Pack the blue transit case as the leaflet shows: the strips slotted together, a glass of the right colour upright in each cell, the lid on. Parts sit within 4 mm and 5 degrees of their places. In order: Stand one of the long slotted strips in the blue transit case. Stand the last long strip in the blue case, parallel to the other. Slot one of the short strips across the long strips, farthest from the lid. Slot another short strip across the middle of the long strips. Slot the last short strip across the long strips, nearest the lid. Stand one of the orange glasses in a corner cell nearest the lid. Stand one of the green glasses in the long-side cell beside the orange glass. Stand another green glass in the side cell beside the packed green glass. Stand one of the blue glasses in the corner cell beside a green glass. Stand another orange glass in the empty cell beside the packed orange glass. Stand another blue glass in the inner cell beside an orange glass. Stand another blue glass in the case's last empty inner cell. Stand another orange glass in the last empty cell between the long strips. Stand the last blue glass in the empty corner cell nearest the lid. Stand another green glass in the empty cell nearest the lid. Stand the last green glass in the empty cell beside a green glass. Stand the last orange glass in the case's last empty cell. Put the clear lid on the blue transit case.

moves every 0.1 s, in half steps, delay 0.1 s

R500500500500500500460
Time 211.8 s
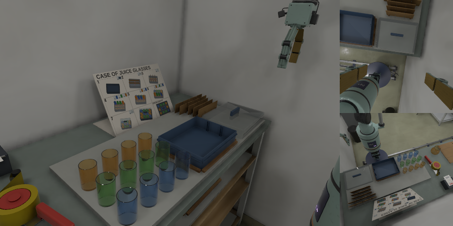C524 R630538493500600500564500577176e652381403

R494502502500500500460
R489506509500500500460
R475514519500504500460
R460522530500508500460
R444530541500516500460
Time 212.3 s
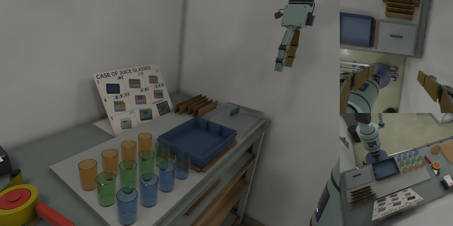C524 R627540496500600500565500576136e651382406

R432536550500526500460
R427538554501534502460
R429538554502536504460
R431538553503536503460
R429538554503536503460
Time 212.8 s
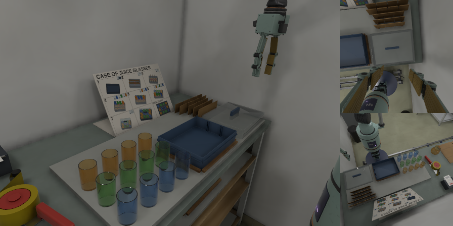C524 R610550509501600499583500556080e641387424

R429538554503538503460
R429538554503538503462
R429538554503536503500
R429538554504536505500
R431538553504538505500
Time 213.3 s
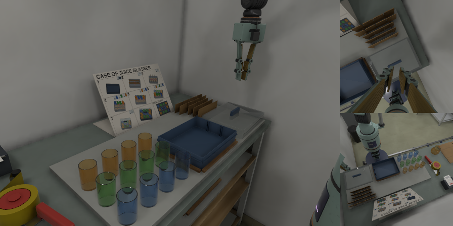C524 R591560523502600499597498525020e628396442

R429538554503538503500
R429538554503538503500
R431538553503536503500
R430538551503536503500
R429538554503538503500
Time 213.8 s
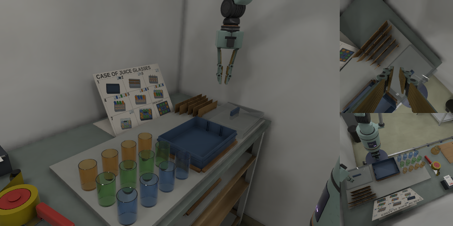C524 R573570537502600498600498491020e615407457

R429538554504538505500
R429538554504536505500
R429538554503536503500
R429538554503538503500
R427540554503538503500
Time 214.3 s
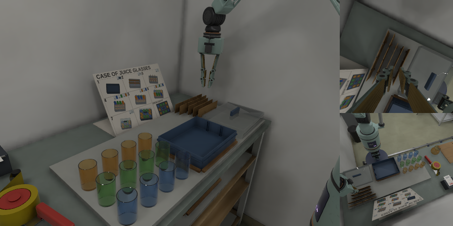C524 R554579550502600498591498459020e602421470

R428542556505536502500
R435544551505528502500
R445546540504518505500
R462542529504510505500
R480536519
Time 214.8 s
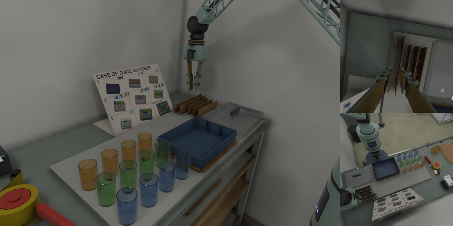C524 R538591562502600498578498437020e590438482

R490524508
R497514503
hold
R503502501
hold
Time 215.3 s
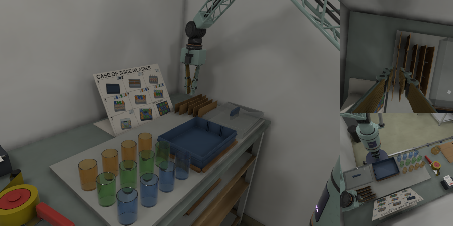C524 R536596564500600500577499436020e588442484

R500500500
hold
hold
R500502500
R499510498
R498520494
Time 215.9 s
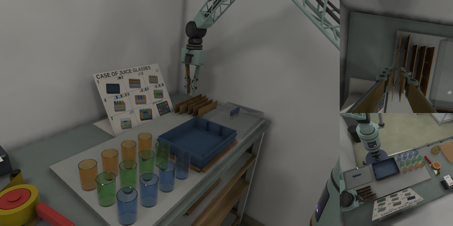C524 R536596564500600500577500436020e588442484

R495536493
R495546493
R497546497
R499538498
R500522500
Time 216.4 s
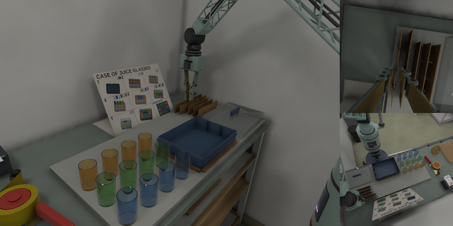C524 R535605563500600500577499436020e585446486

R500512500
R500504500
hold
hold
hold
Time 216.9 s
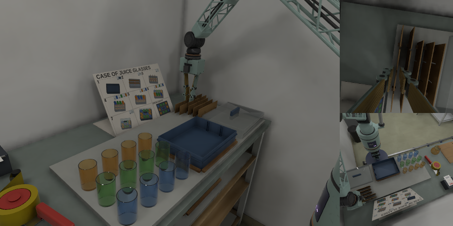C524 R535608563500600500577500436020e585448487

R500500500500500500480
hold
hold
hold
hold
hold
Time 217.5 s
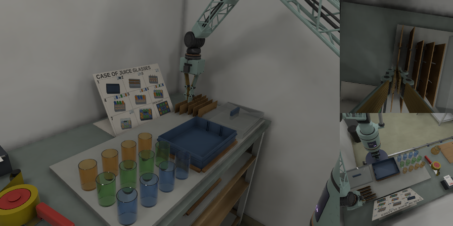C524 R535608563500600500577500436002e585448487

R500496500
R500490500
R500476500
R500458500
R501434497
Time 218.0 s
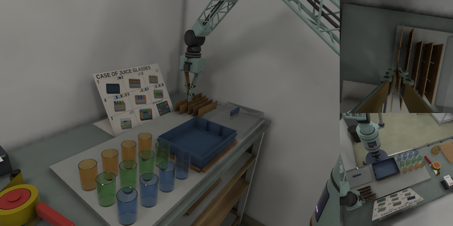C524 R535605563500600500577500436002e585447487

R500412496
R498414475
R496432439
R494460409
R494480392
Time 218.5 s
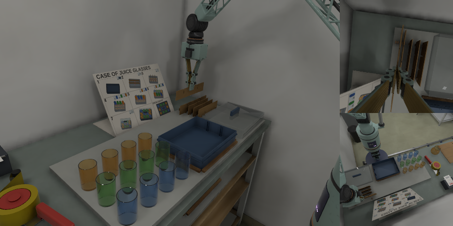C524 R534586555499600501577501436002e589434477

R494496388
R494502388
R494500388
R495500389
R496500387
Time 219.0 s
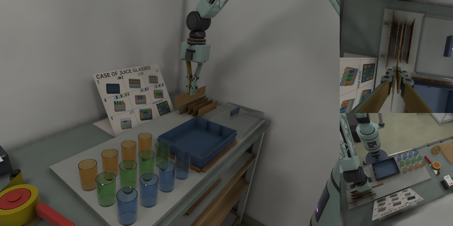C524 R533585525500600502577502436002e589420460

R496500387
R494500388
R494500388
R494500388
R494500388
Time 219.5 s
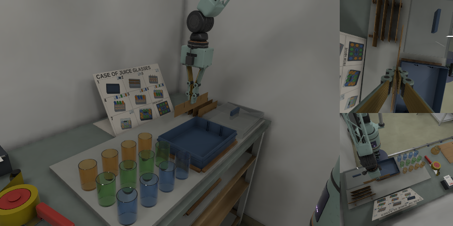C524 R532585496500600502577501436002e588411443

R494500388
R494500388
R493504396
R495512411
R497520436
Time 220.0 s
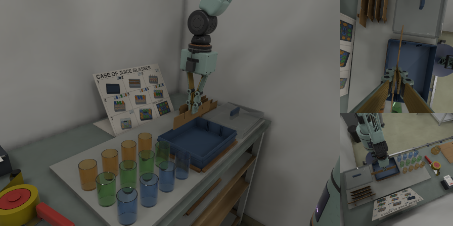C524 R530585468500600502577501436002e587405428

R497526462
R497524484
R498516496
R500508500
hold
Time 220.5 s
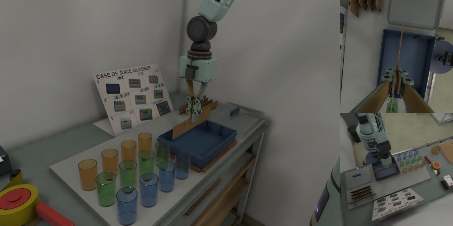C524 R530590460500600500577500437002e583406425

hold
hold
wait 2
R500504500
R498510501499500503500
R498512501497500503500
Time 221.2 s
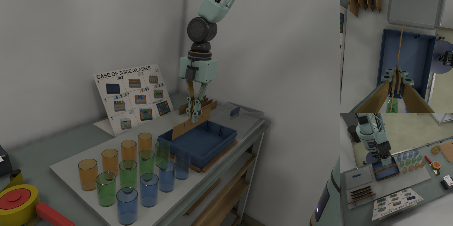C524 R530591460500600500577500436002e583406426

R500510500495500504500
R501508502495500504500
R502508504
R504506505
R503504501
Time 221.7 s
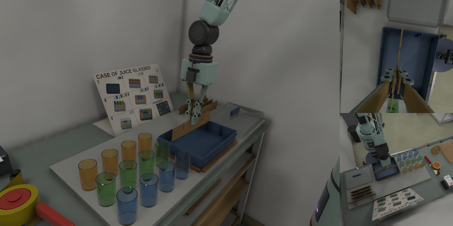C524 R530593461497600497577500436002e582408429

R500504500504500498500
R499508498505500496500
R499510498505500496500
R499510498
R498510496502500499500
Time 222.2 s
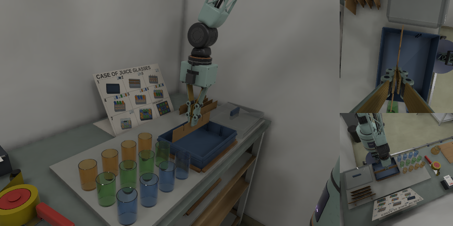C524 R530595461499600499577500436002e580409428

R499510498
R499510498
R500510500
R500512500
R500510500
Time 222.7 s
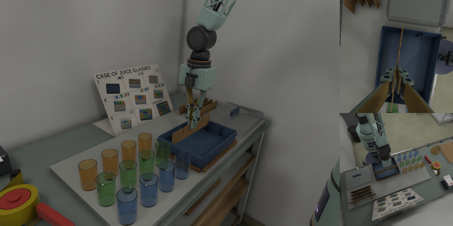C524 R530598460500600500577500436002e578410429

R500510500
R500510500
R500512500
R500510500
R500510500
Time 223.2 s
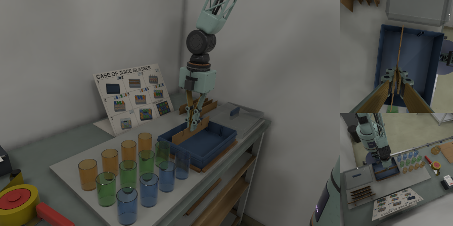C524 R530601460500600500577500436002e576412430

R500510500
R500510500
R500510500
R500510500
R500512500
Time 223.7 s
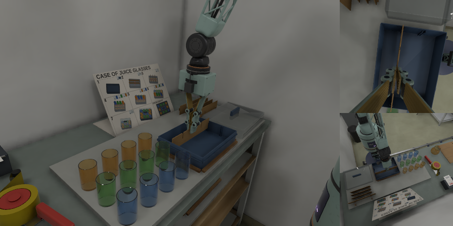C524 R529603460500600500577500436002e574413431

R500510500
R500510500
R500510500
R500512500
R500510500
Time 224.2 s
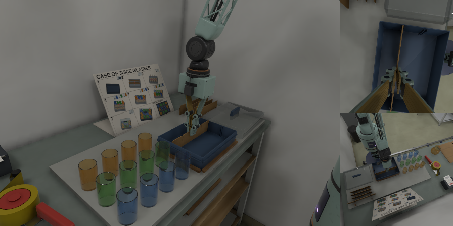C524 R530606460499600500577500436002e573415432

R500506500
hold
hold
R500500500
hold
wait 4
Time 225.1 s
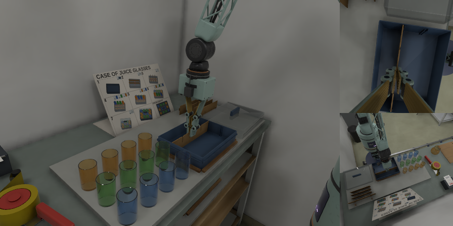C524 R530607460500600500577500436002e572416433

hold
hold
R500500500500500500514
hold
hold
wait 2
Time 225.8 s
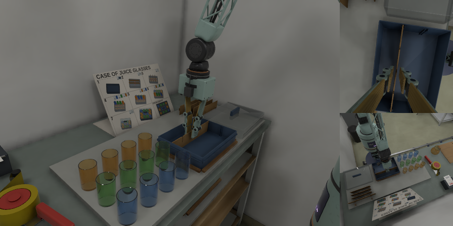C524 R530607460500600500577500436020e572416433

R500494500
R500484500
R501460502
R501440508
R503432533
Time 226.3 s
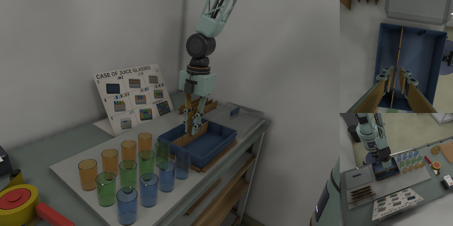C524 R529602461499600500577501436020e574413431

R507440564
R510464591
R514486605
R513502614
R515504613
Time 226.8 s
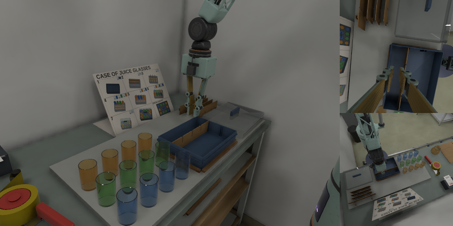C524 R532591480499600499577500436020e585409436

R516500610
R515502613
R515502613
R514502611504500498500
R514502611
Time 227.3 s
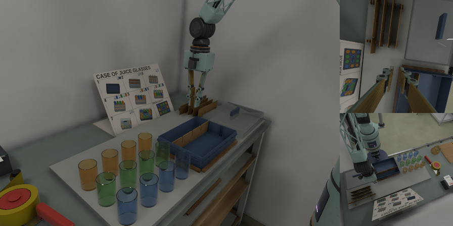C524 R536591509499600498577499437020e588416452

R515502613
R515502613
R515502613
R515504613
R514504609
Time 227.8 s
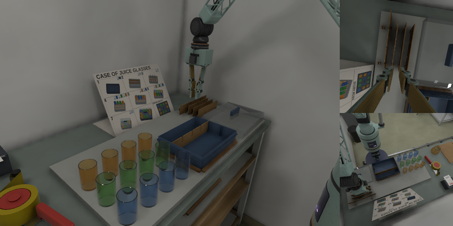C524 R540591538500600498577499437020e590425468

R513512597
R511522578
R507528552
R503528529
R500522511
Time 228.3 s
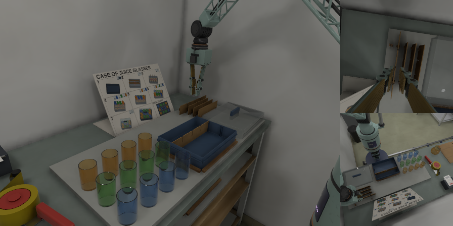C524 R542595558500600498577499436020e592436481

R499514503
R499506498
hold
hold
R497508497
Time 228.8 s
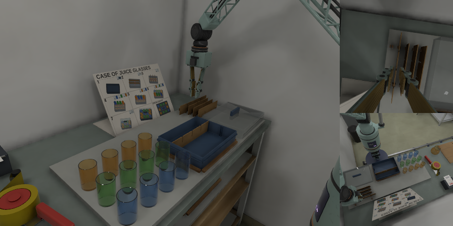C524 R542598559500600500577500437020e591438482

R495518493
R494532492
R495540493
R497538497
R497532499
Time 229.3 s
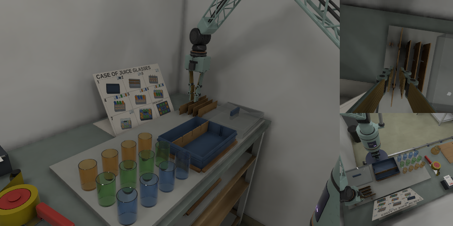C524 R541605558500600500577500437020e589441484

R500518500
R501510502
hold
hold
hold
R500500500500500500480
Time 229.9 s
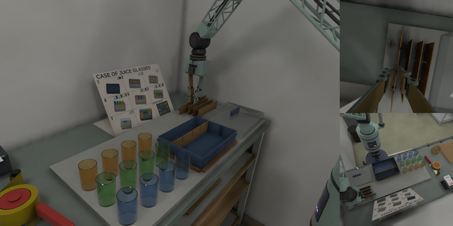C524 R541608558500600500577500437020e588443485

hold
hold
hold
hold
hold
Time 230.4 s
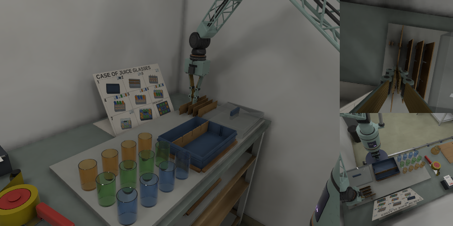C524 R541608558500600500577500437002e588443485

R500498500
R500494500
R500486500
R500468500
R499450498
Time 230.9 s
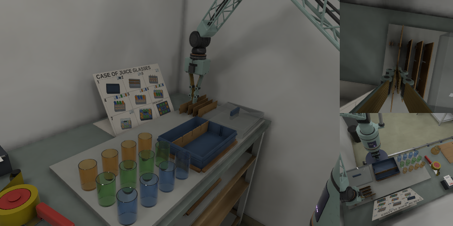C524 R541606558500600500577500437002e588442485

R499426498500500500500
R501414491
R502420462
R501442430
R501468404
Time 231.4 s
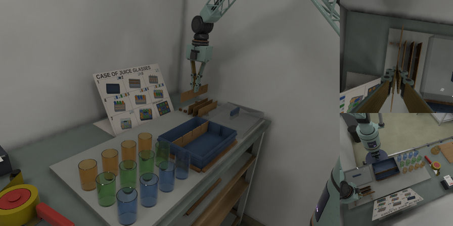C524 R541588553499600501577501436002e593431476

R502486393
R502500391
R502502391
R502500391
R503500388
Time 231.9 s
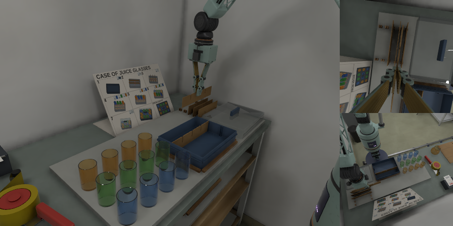C524 R542585525500600502577502436002e594417459

R502500391
R502500391
R502502391
R502500391
R502500391
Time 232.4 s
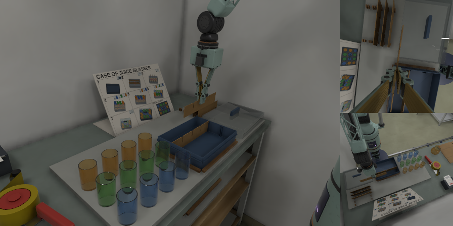C524 R542585496500600502577502436002e594408444

R501500389
R503502388
R502502391
R502502391
R501504395
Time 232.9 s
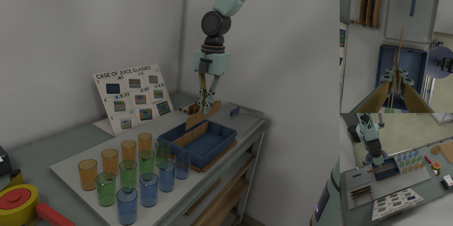C524 R543585468500600502577502436002e593402428

R501512410
R501522430
R501528456
R500528478
R500520494
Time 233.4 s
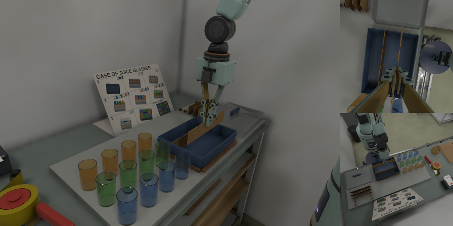C524 R543589449500600501577501437002e590400419

R500512500
hold
R500502500
hold
hold
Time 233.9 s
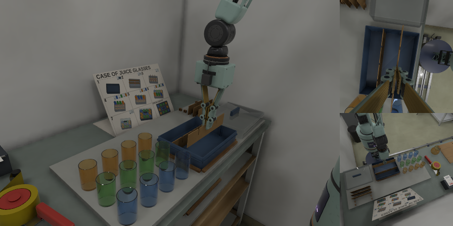C524 R543592449500600500577500436002e588402421

hold
R500502500
R499506503496500502500
R500508504495500504500
R502508504495500504500
R503506503497500503500
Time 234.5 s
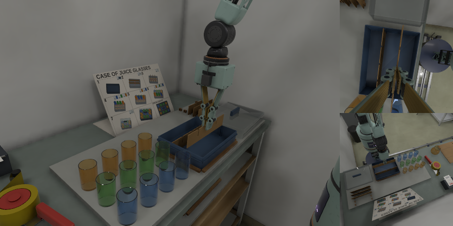C524 R543593449499600498577500436002e588402422

R503506503
R503506503
R501506502502500499500
R498508501503500497500
R497508499505500496500
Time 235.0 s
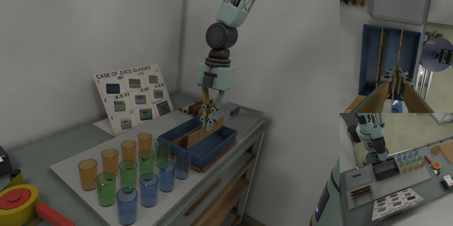C524 R544594450498600497577500436002e588403424

R497510497
R498510496504500498500
R499510498
R499510498
R500510500
